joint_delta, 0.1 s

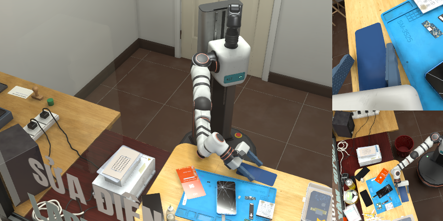R joints 71 19 20 -122 66 -71, 701 -186 818, 61 56 -56, 68 -74 1, 81. Torso joints 551. Camera 1647 -822 2098, -73 22 -64, 30 95 -2

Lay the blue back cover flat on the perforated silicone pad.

R503499489501495495500
